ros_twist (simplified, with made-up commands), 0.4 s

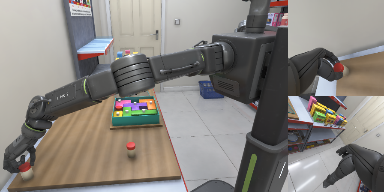R 417 -335 242, 0 0 -100, 100 0 0, 81, tips 13 -10 103, 18 89 104, 3 90 105, -11 90 102, -24 88 86. L 203 822 68, -1 0 -100, 8 -100 0, 26, tips 12 -20 105, 20 -58 105, 5 -58 105, -8 -33 55, -18 -33 49. Base. Camera -367 704 490, 80 -45 -40, -49 -87 -2

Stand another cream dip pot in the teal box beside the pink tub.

right_twist: {linear: {x: 0.000, y: 0.000, z: 0.000}, angular: {x: 0.00, y: 0.00, z: 0.00}}
right_gripper: {position: 0.081}
right_thumb: {thumb_x: 0.000, thumb_y: 0.000, thumb_z: 0.000}
right_index: {index_x: 0.000, index_y: 0.000, index_z: 0.000}
right_middle: {middle_x: 0.000, middle_y: 0.000, middle_z: 0.000}
right_ring: {ring_x: 0.000, ring_y: 0.000, ring_z: 0.000}
right_little: {little_x: 0.000, little_y: 0.000, little_z: 0.000}
left_twist: {linear: {x: 0.001, y: 0.000, z: 0.025}, angular: {x: 0.00, y: 0.00, z: 0.00}}
left_gripper: {position: 0.010}
left_thumb: {thumb_x: 0.000, thumb_y: 0.000, thumb_z: 0.000}
left_index: {index_x: 0.000, index_y: 0.003, index_z: -0.001}
left_middle: {middle_x: 0.000, middle_y: 0.003, middle_z: 0.002}
left_ring: {ring_x: 0.000, ring_y: 0.000, ring_z: -0.006}
left_little: {little_x: 0.002, little_y: 0.000, little_z: -0.005}
cmd_vel: {linear: {x: 0.000, y: 0.000}, angular: {z: 0.000}}
